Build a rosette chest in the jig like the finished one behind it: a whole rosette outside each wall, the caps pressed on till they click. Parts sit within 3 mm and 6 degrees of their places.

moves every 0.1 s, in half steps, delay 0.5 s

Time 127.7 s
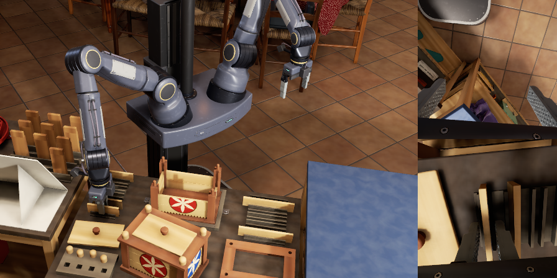C538 R424830562500600500516500599021e412706604 L594768666500600500577500564110e566674731

hold
hold
hold
hold
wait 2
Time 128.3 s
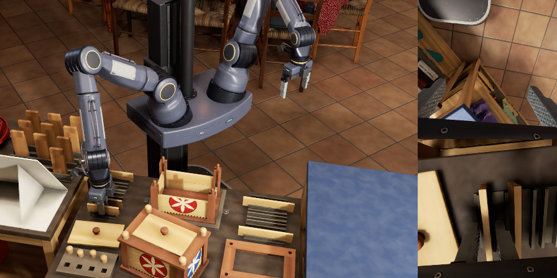C538 R424830562500600500516500599012e412706604 L594768667500600500577500564110e566674731

hold
R500482500
R502460501
R503426502e515452540
R510398503500504500500e526436551
R526382505500512500500
R546386506500522500500
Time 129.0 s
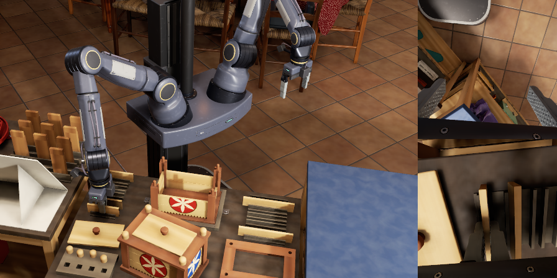C538 R424830562500600500516500599007e412705605 L594768667500600500577500564110e566674731

R569400509500532500500
R588416511500540500500
R603436512501546498500
R609452514501550498500
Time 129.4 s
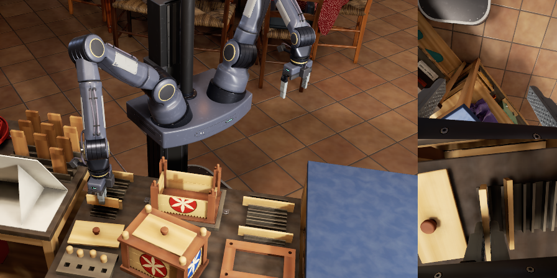C538 R425813562500600500519500598007e418693614 L594768666500600500577500564110e566674731

R613466512498554499500
R614472513498556499500
R616476514501556498500
R616478514501556498500
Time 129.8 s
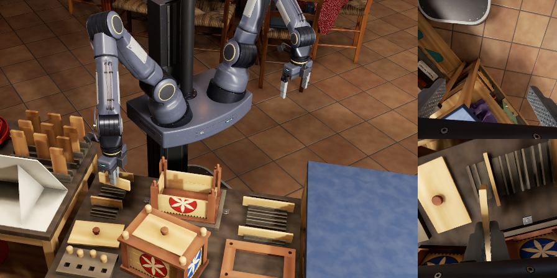C538 R438795563499600500538501592007e430682620 L594768667500600500577500564110e566674731

R617478513501556498500e500518457
R617478513500556500500e505522448
R617480513500558500500e515524438
R617484513498558499500e529526434
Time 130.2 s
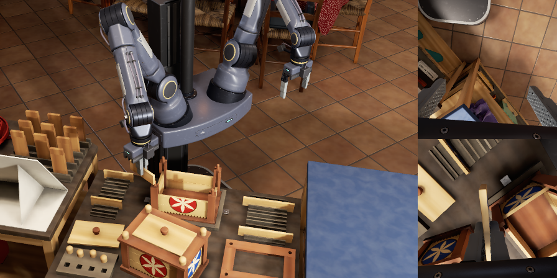C538 R464786566499600499573501568007e438679621 L594768667500600500577500564110e566674731

R617494513498556499500
R611504513498554499500
R590522512500544497500
R564538509500532497500
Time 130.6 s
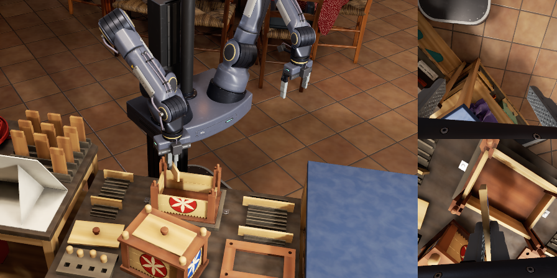C538 R489781569499600500594501534007e439683610 L594768667500600500577500564110e566674731

R533542506500518500500
R512534501
R500520500
hold
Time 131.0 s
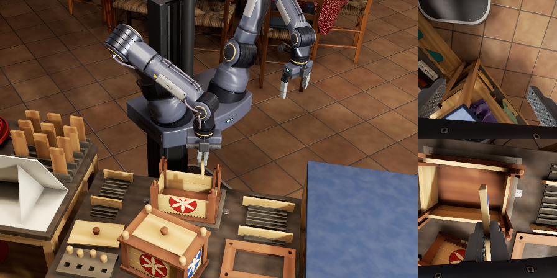C538 R513781571499600500600501495007e450689596 L594768666500600500577500564110e566674731

hold
hold
R500508503500500497500
R499518504
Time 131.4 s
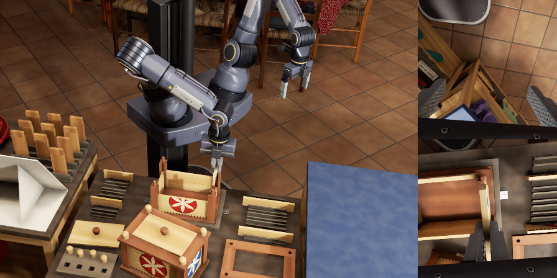C538 R520789572499600500599501484007e455693591 L594768667500600500577500564110e566674731

R498524503
R499524502
R500520503498500499500
R499512502
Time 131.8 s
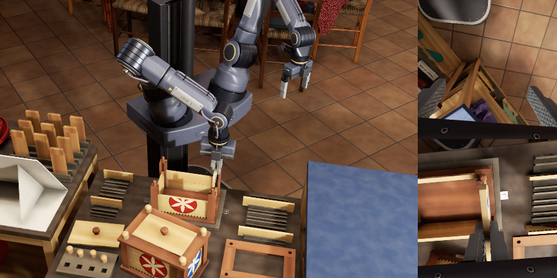C538 R520790572500600500599500484007e454693591 L594768667500600500577500564110e566674731

R499504502
hold
hold
hold
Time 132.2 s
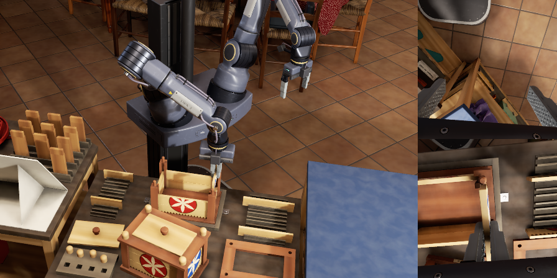C538 R520795572501600500599499484007e455694589 L594768667500600500577500564110e566674731

R499518502e501516486
R500540500
R500560500
R499568502
R498564503
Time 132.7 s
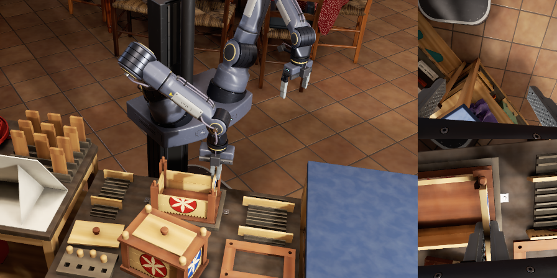C538 R520796572501600499599499484007e456695589 L594768667500600500577500564110e566674731

R498552503
R499532502
R500516500
R500504500
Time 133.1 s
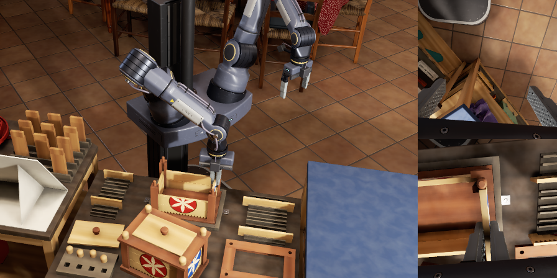C538 R520806572501600499599499484007e458701583 L594768667500600500577500564110e566674731

hold
hold
R499500502500500500514
hold
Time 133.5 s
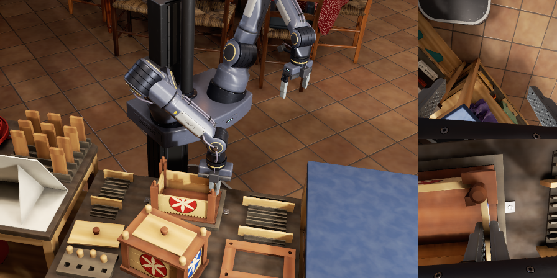C538 R520816572501600499599499484007e461705580 L594768667500600500577500564110e566674731

hold
hold
hold
hold
hold
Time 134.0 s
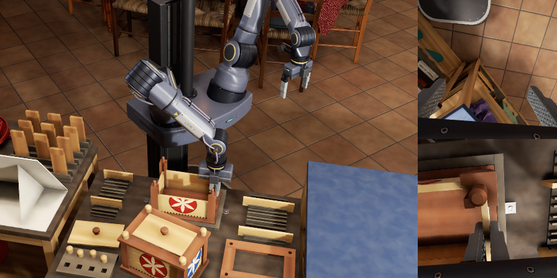C538 R520816572501600500599499484007e461705580 L594768667500600500577500564110e566674731

hold
R500480500
R500462500e485484513
R499448502e480478520
R503444502500496500500e484476520
R533454503500470500500e506494502
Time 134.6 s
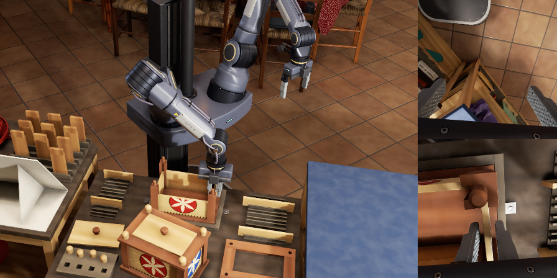C538 R520816572501600500599499484021e461705580 L594768667500600500577500564110e566674731

R565476505500440500500e533522480
R586496507500420500500e554542466
R593506507499414502500e564552464
R592512509499414502500e571556467
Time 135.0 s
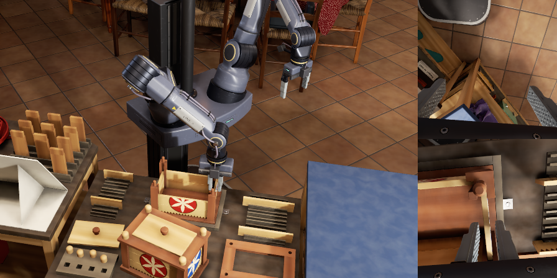C538 R520806572501600499599499485021e458700584 L594768667500600500577500564110e566674731

R592516509500414500500e575558472
R593518507500414500500e577558479
R593520507500414500500e579560486
R585518505498420499500e573554494
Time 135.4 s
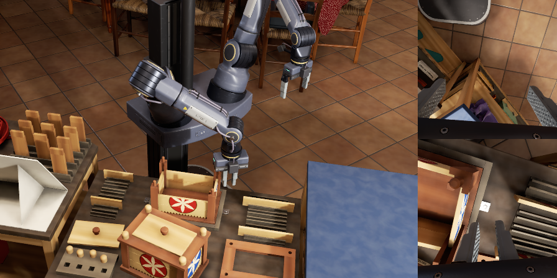C538 R537804573501600500593499537021e468707578 L594768667500600500577500564110e566674731

R575516505498428499500e564548499
R553510503498450499500
R533506503500468500500
R514500501498484499500
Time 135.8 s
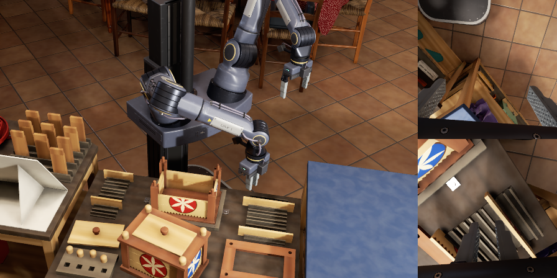C538 R556808574500600501555500584021e484720573 L594768667500600500577500564110e566674731

hold
R499498502
hold
R499502502
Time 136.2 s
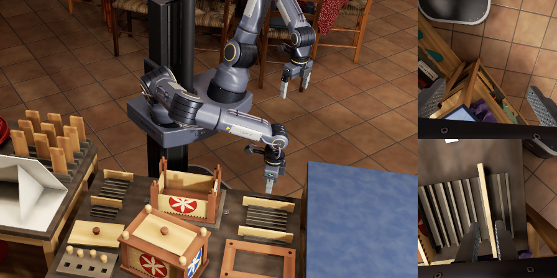C538 R568811575500600500518500598021e494727574 L594768667500600500577500564110e566674731

R499518502
R499538502500502500500
R497560500
R497568500
R499564502e511544493
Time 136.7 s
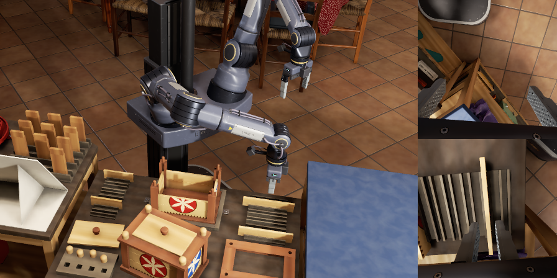C538 R569811575500600500516500599021e495727574 L594768667500600500577500564110e566674731

R499548502
R497532500
R498514499
R499504502
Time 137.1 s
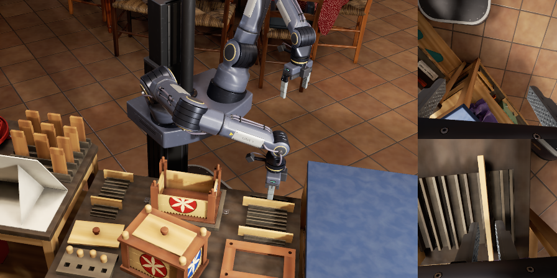C538 R569822575500600500517500599021e497733573 L594768667500600500577500564110e566674731

R499500502
hold
R499498502500500500479
hold
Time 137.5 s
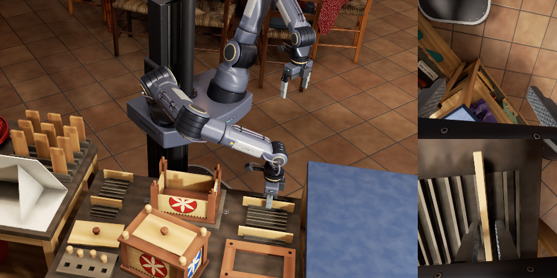C538 R569830575500600500517500599021e498738572 L594768667500600500577500564110e566674731

hold
hold
hold
hold
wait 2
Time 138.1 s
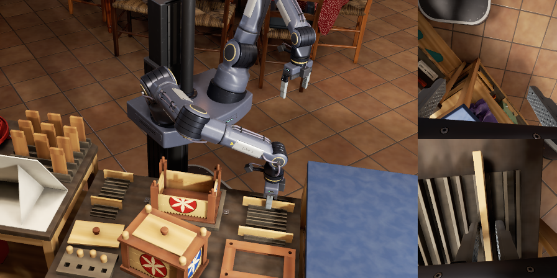C538 R569830575500600500517500599019e498738572 L594768667500600500577500564110e566674731

R497484500
R497468500
R500444500
R493426499
R454416494e445448495
R413420488
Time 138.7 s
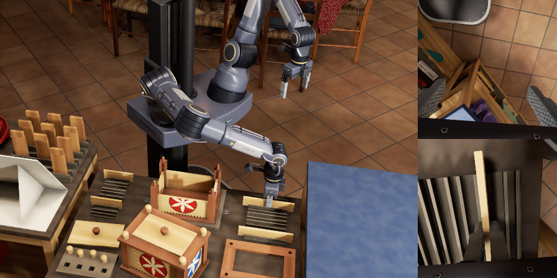C538 R569830575500600500516500599007e498737572 L594768667500600500577500564110e566674731

R393428487
R392436495
R388440504502500501500
R389446512e393444526
